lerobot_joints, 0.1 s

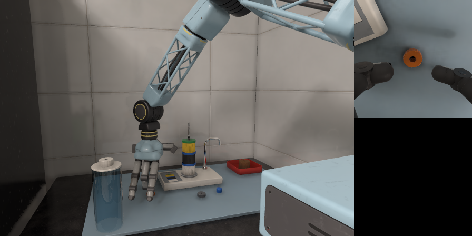R joints -5 57 17 88 -23 39 -118, 774 215 55, 0 0 -100, -88 48 0, 50, tips 0 -38 159, 30 125 157, 0 35 161, -30 125 157. Torso joints 604. Camera -33 414 415, 93 -35 -13, -36 -93 -1
{"j1.pos": -5.2, "j2.pos": 56.6, "j3.pos": 17.2, "j4.pos": 87.9, "j5.pos": -22.6, "j6.pos": 39.1, "j7.pos": -118.4, "grip.pos": 33, "thumb_x.pos": 0.0, "thumb_y.pos": -37.7, "thumb_z.pos": 158.8, "index_x.pos": 30.3, "index_y.pos": 125.0, "index_z.pos": 156.7, "middle_x.pos": 0.0, "middle_y.pos": 35.3, "middle_z.pos": 161.2, "ring_x.pos": -30.3, "ring_y.pos": 124.8, "ring_z.pos": 156.7, "t1.pos": 604.2}

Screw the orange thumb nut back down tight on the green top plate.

{"j1.pos": -5.5, "j2.pos": 58.3, "j3.pos": 16.8, "j4.pos": 87.3, "j5.pos": -23.1, "j6.pos": 38.0, "j7.pos": -118.1, "grip.pos": 25, "thumb_x.pos": 0.0, "thumb_y.pos": -30.7, "thumb_z.pos": 157.8, "index_x.pos": 30.3, "index_y.pos": 125.2, "index_z.pos": 157.0, "middle_x.pos": 0.0, "middle_y.pos": 28.3, "middle_z.pos": 160.2, "ring_x.pos": -30.3, "ring_y.pos": 123.9, "ring_z.pos": 156.7, "t1.pos": 604.1}
